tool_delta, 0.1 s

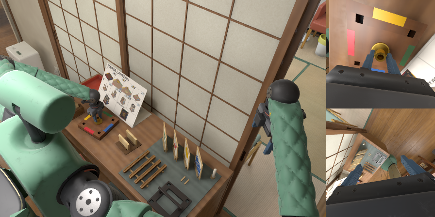R 372 712 570, 0 100 0, 9 0 -100, 110. L -397 1321 1190, 0 100 0, 53 0 85, 35. Camera 1392, 3 71 70, 100 -4 0

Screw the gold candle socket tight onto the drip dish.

R500500500500500500500 L500500500500500499500
